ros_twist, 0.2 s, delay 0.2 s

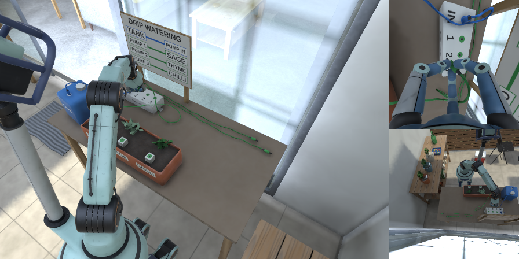R 565 389 934, 35 20 -92, 88 -41 24, 10, tips 0 -15 146, 11 1 144, -13 2 145. Base. Camera -136 -432 1855, 53 35 -77, 55 -83 0

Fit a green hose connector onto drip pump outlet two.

twist: {linear: {x: 0.062, y: 0.004, z: -0.033}, angular: {x: -0.54, y: -0.69, z: 0.51}}
gripper: {position: 0.000}
thumb: {thumb_x: 0.000, thumb_y: 0.000, thumb_z: 0.000}
index: {index_x: 0.000, index_y: 0.000, index_z: 0.000}
middle: {middle_x: 0.000, middle_y: 0.000, middle_z: 0.000}
cmd_vel: {linear: {x: 0.000, y: 0.000}, angular: {z: 0.00}}
